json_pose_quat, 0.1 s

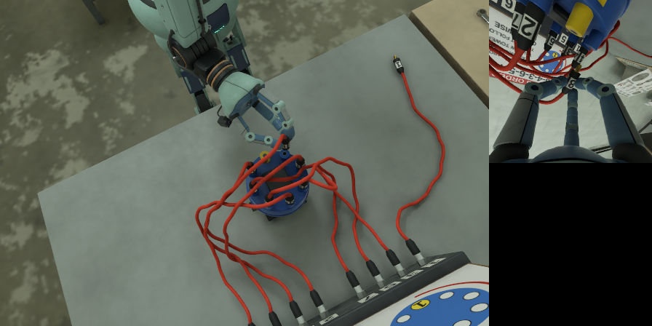R 536 -10 201, 94 29 -20, -29 96 1, 13, tips 0 -15 148, 10 10 148, -11 11 148. Base. Camera 762 -129 784, -34 5 -94, 44 89 -11
{"arm": {"position": [0.536, -0.010, 0.201], "rotation": [0.625, -0.111, 0.767, 0.096], "gripper": 0.013, "thumb": [0.000, -0.015, 0.148], "index": [0.010, 0.010, 0.148], "middle": [-0.011, 0.011, 0.148]}, "base": [0.000, 0.000, 0.000]}

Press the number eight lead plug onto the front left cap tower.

{"arm": {"position": [0.536, -0.010, 0.195], "rotation": [0.624, -0.116, 0.768, 0.090], "gripper": 0.000, "thumb": [0.000, 0.012, 0.132], "index": [0.004, -0.009, 0.140], "middle": [-0.002, -0.008, 0.139]}}
